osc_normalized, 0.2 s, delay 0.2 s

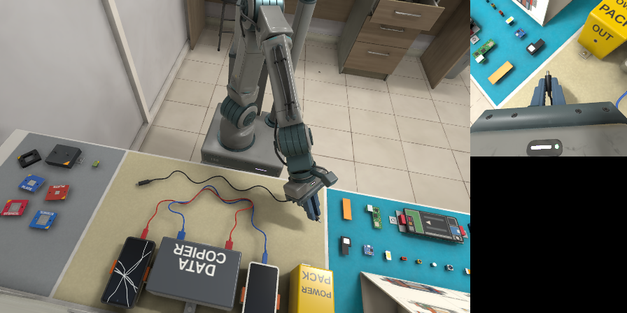R 444 281 66, 38 47 -80, 78 -62 0, 11. Base. Camera 753 95 700, -56 -7 -82, -21 98 6

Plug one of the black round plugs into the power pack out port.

[0.085, 0.002, -0.003, 0.010, -0.001, -0.207, 1.00, 0.000, 0.000, 0.000]
